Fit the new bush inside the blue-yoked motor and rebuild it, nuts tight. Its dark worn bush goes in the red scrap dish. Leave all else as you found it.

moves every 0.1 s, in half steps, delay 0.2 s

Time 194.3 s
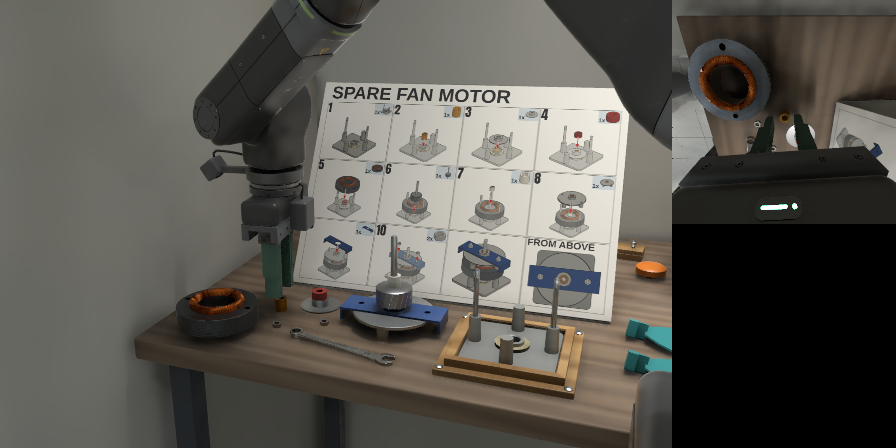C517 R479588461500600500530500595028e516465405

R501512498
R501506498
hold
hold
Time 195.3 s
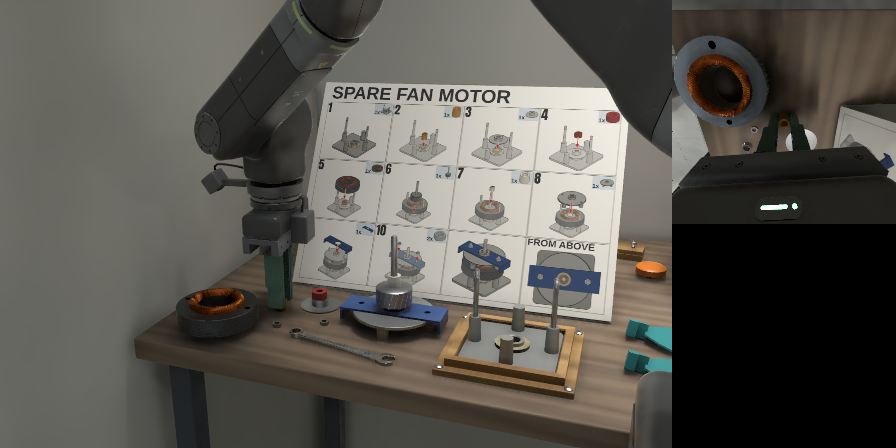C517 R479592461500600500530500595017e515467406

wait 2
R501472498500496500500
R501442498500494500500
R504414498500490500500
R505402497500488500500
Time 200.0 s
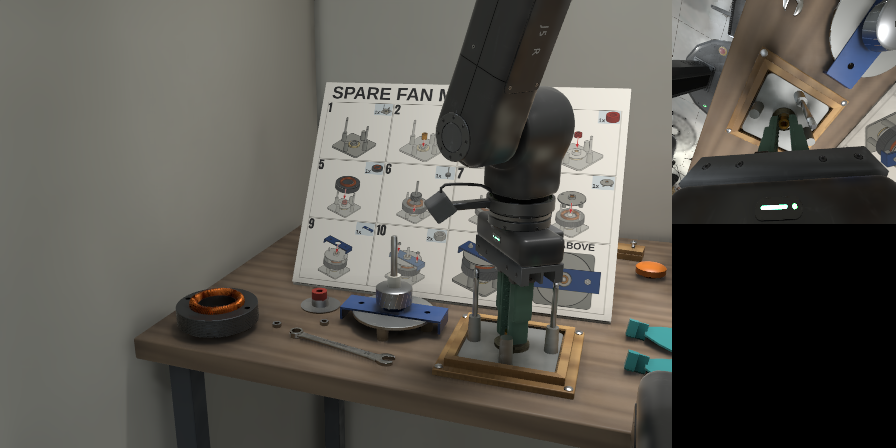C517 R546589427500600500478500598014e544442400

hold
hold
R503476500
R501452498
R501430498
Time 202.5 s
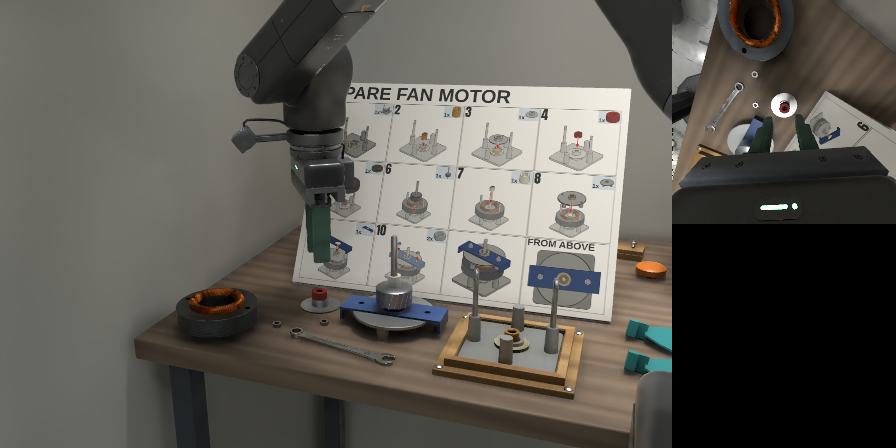C517 R492580463500600500478500598031e525457405

hold
R501500498
hold
hold
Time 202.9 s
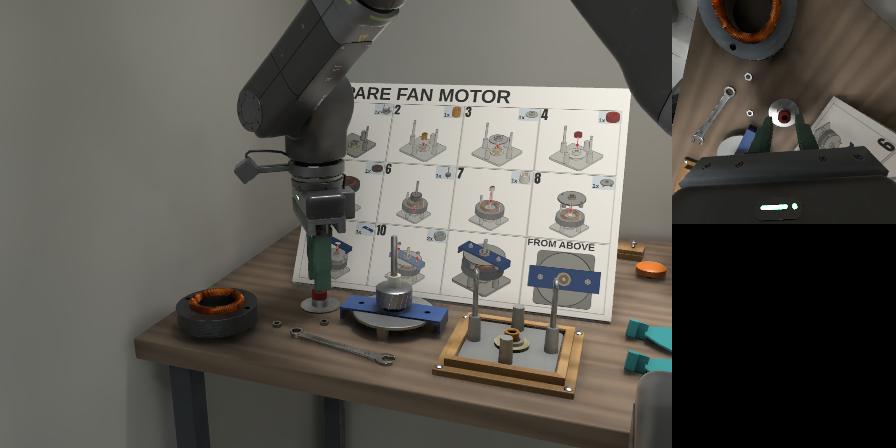C517 R492587463500600500478500598031e523461408

hold
hold
R502516497
R504532498
R503532500
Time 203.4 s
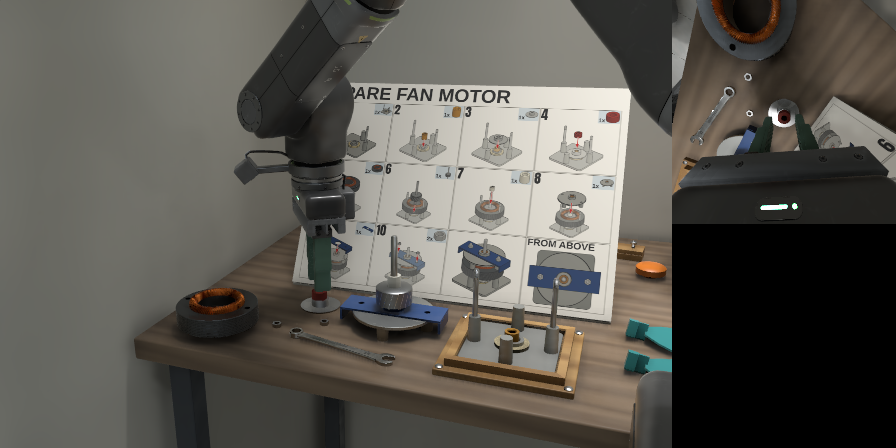C517 R492588463500600500478500598031e523461408

R500520500
R501510498
hold
hold
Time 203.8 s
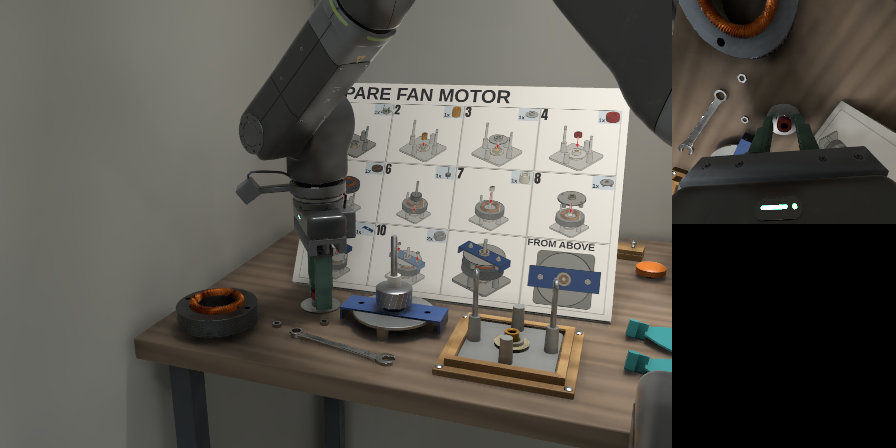C517 R492594463500600500478500598031e521465410

R501498498500500500469
hold
hold
hold
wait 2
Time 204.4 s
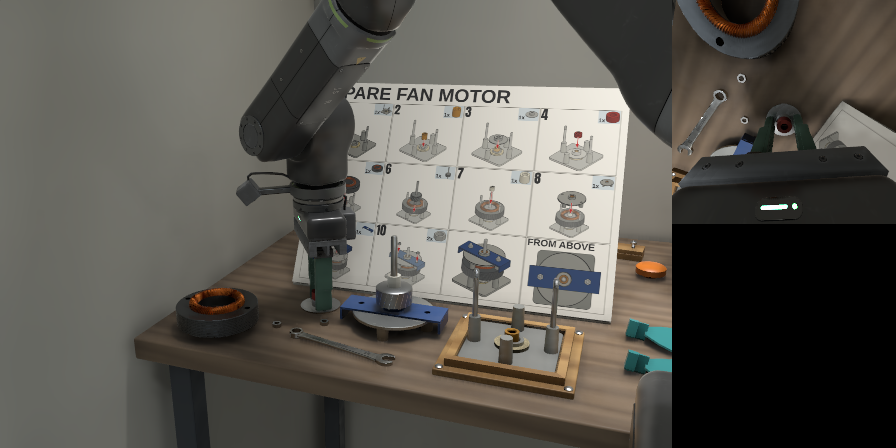C517 R492594463500600500478500598022e521465410

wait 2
R501474498
R501448498500498500500
R502422497500496500500
R502406497500496500500
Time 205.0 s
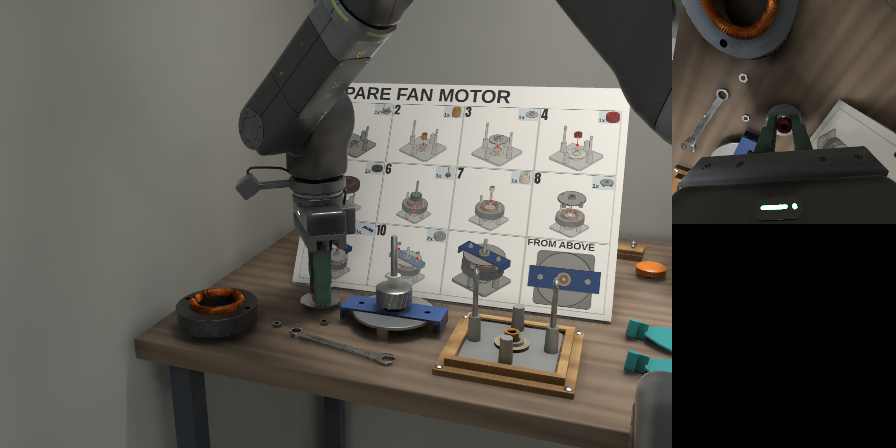C517 R492592463500600500478500598021e521464409

R508400493500496500500
R517408488500494500500
R539432472500494500500
R562458457500496500500
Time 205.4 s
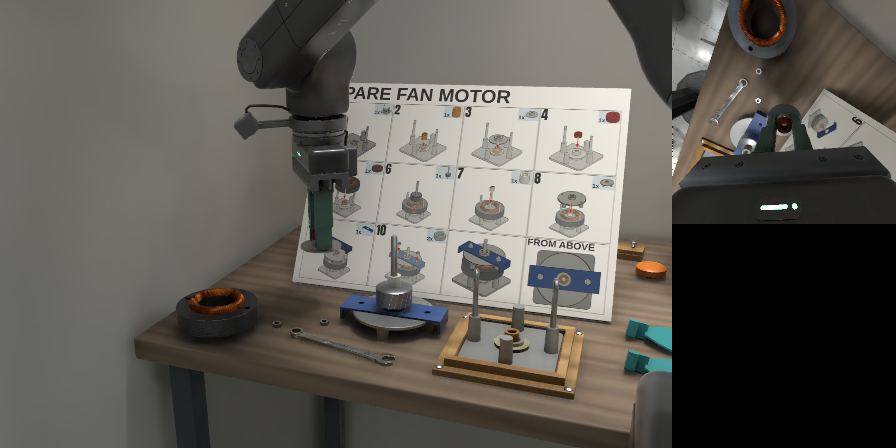C517 R493573463500600500475500597021e528453403

R576480448500496500500
R583494443500496500500
R585500440498496499500
R585500440498496499500
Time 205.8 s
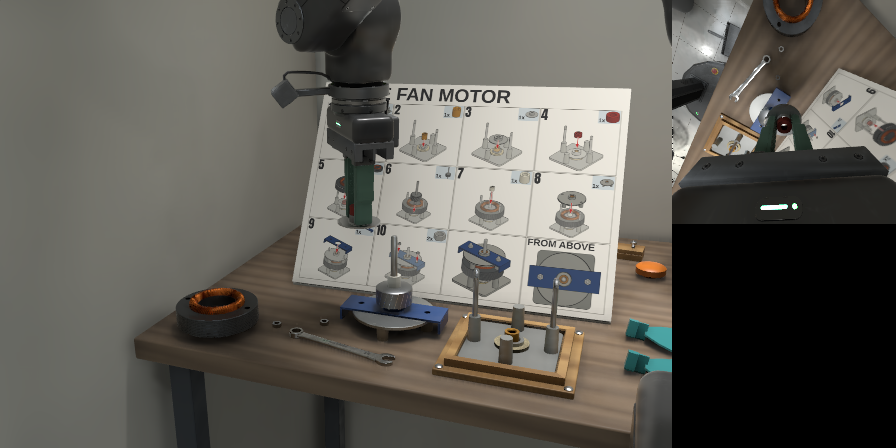C517 R507563453499600500471500596021e538442395

R585500440501496498500
R585500440501494498500
R585500440
R584504441498496499500
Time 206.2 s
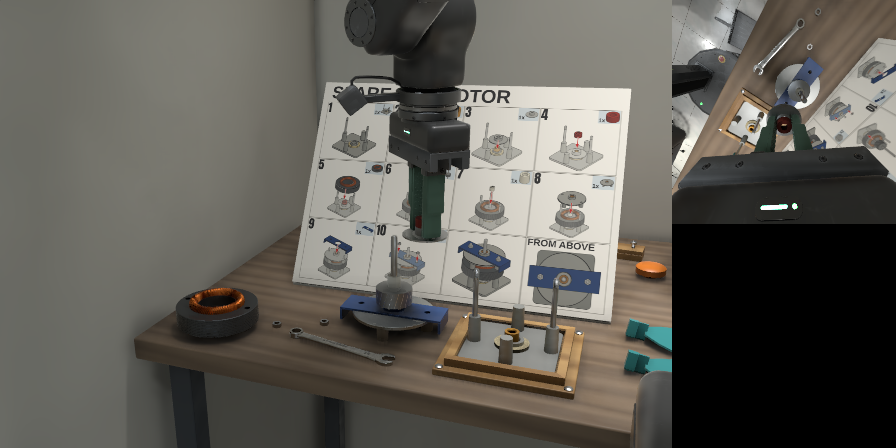C517 R523563442500600500469500595021e547434387

R574522448500494500500
R558544459500494500500
R537568476
R517582488500496500500
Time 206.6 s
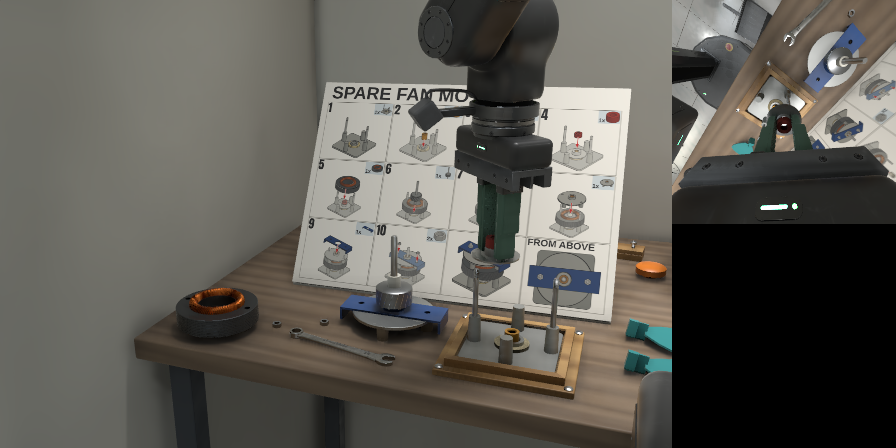C517 R541566430500600500465500594021e555429382

R505572497500496500500
R501552498
R501526498
hold
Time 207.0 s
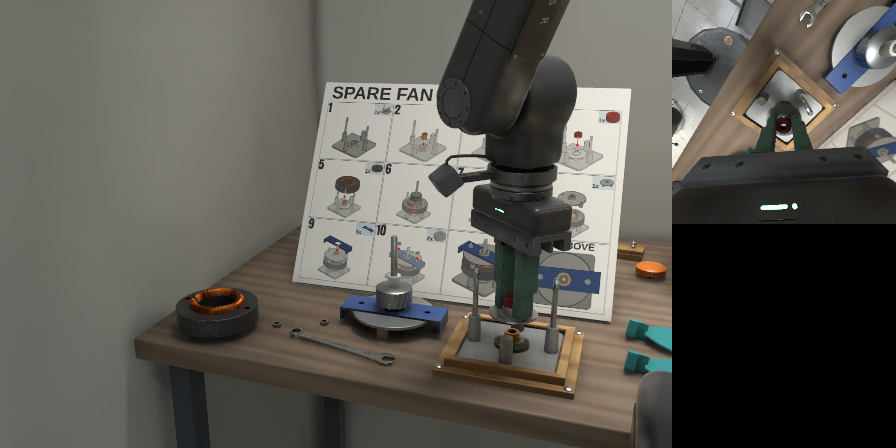C517 R546581427500600500462500593021e549436394

hold
hold
hold
hold
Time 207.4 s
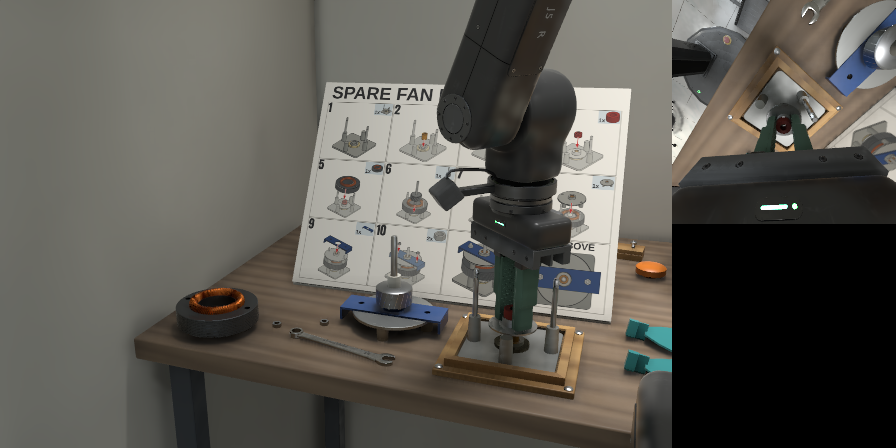C517 R546585427500600500462500593021e547439397

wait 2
R503500500
R503502500
R501506498
R501506498
R501508498
R502508497
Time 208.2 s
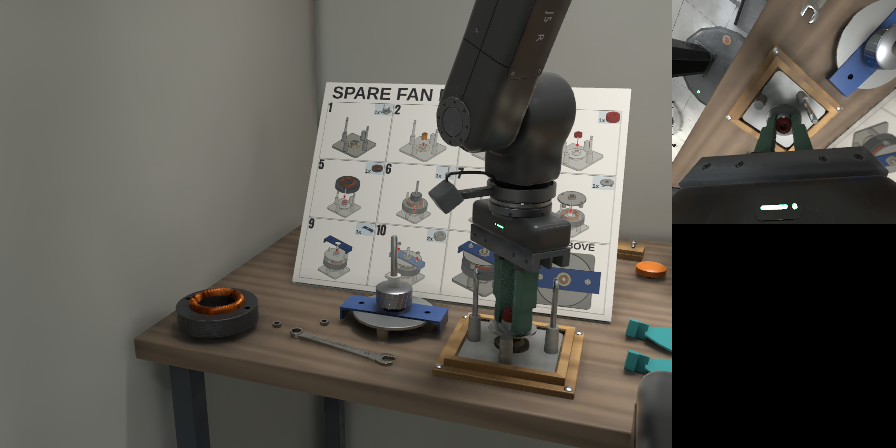C517 R546586427500600500462500593021e546439397

R502508497
R501506498
R502506501
R503506500
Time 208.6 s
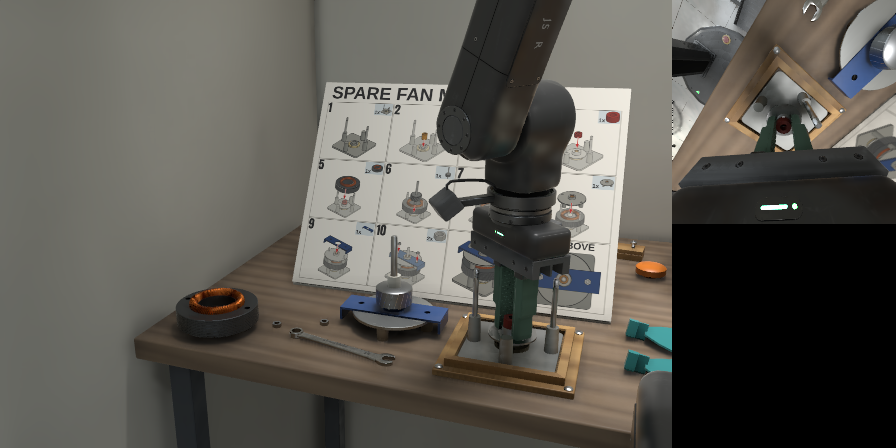C517 R546588427500600500462500592021e545441399

R501504498
R501502498500498500510
hold
R501502498500500500500
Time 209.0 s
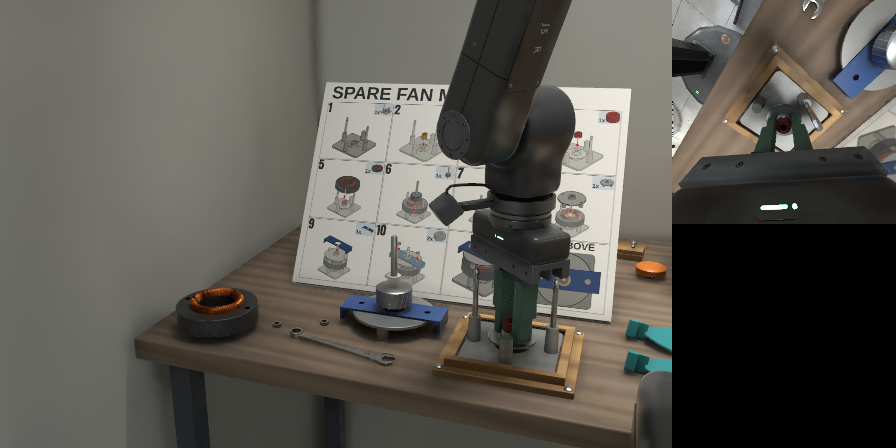C517 R546589427500600500462500592021e545442400

hold
hold
hold
hold
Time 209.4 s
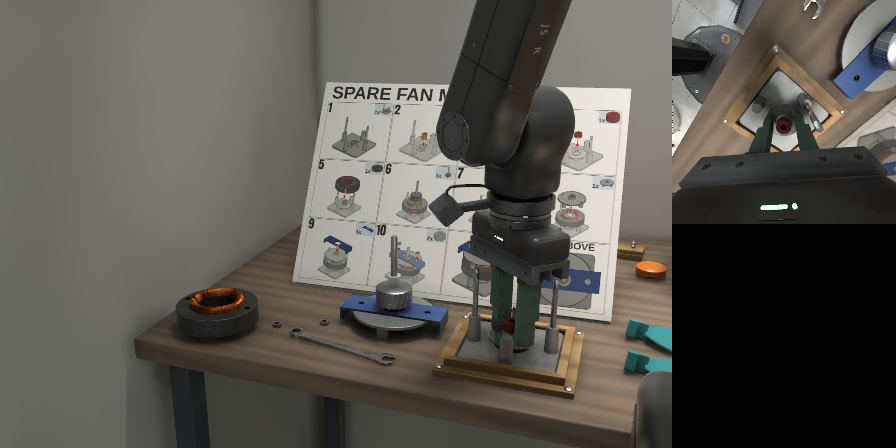C517 R546589427500600500461500592031e545442400

hold
R501478498
R501452498500502500500
R502430497500506500500
R501418498500512500500
R498408499500516500500
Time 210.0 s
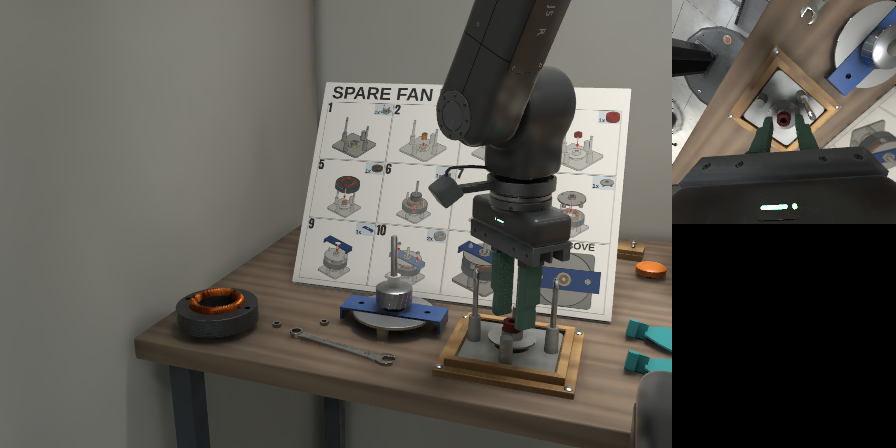C517 R546582427500600500462500593031e547438396

R494404501500518500540
R475422506500520500540
R455450513500522500540
R428484520500522500540
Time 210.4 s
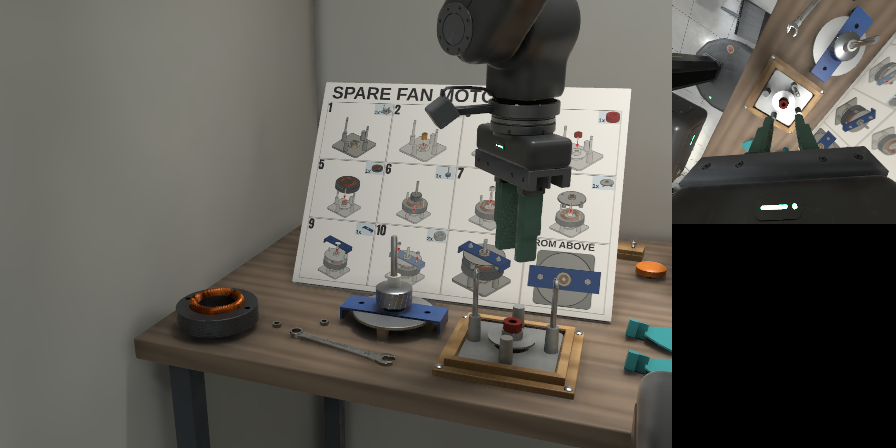C517 R545562427500600500474500597031e558428380

R409510525500520500540
R402524527499520502540
R402526527499520502539
R402526527500520500500
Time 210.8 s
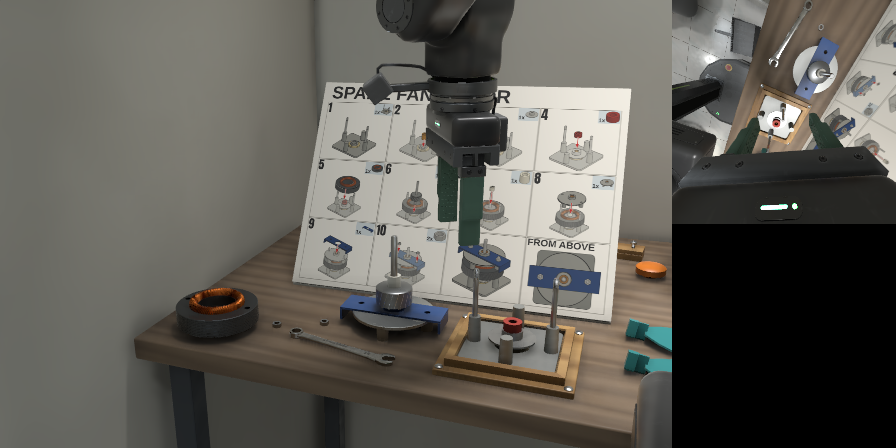C517 R528560432500600500490500599071e554428378

R402526527500518500500
R403526526500518503500
R403526526500520503500
R403526526502520501500
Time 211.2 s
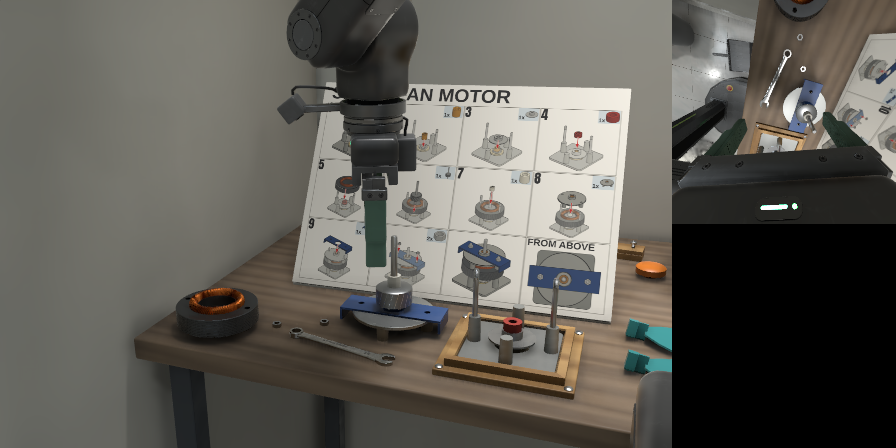C517 R508565437501600500503500600110e539436386

R402526527502520501500
R402526527499520502500
R402526527499518502500
R405528527502520501500
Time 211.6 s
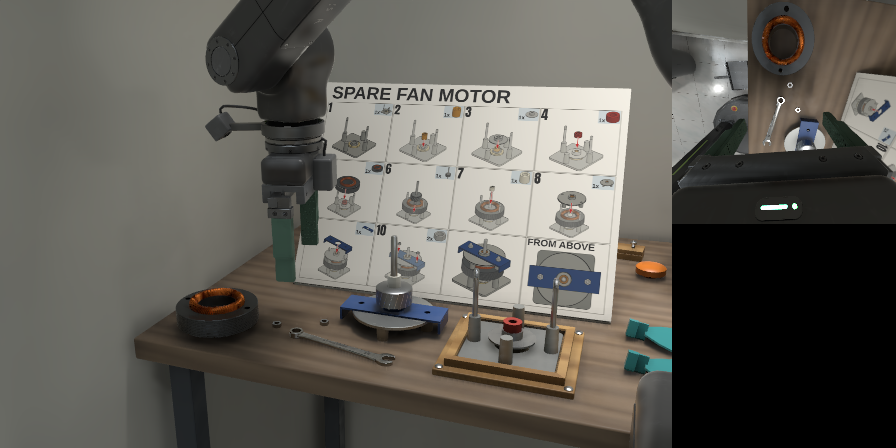C517 R484572444501600500520500598110e526447391

R413530523502520501500
R438534517500516503500
R464534510500510503500
R486522505502506501500
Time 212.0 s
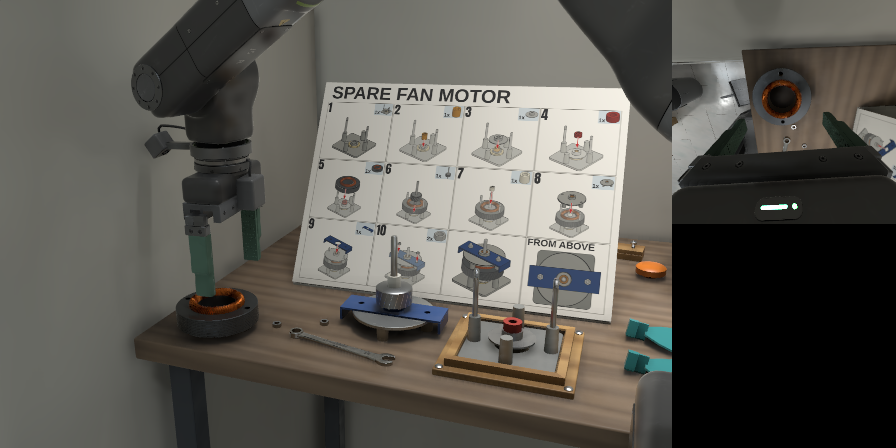C517 R464579449501600500534500594110e513460395

hold
R501498498
hold
hold
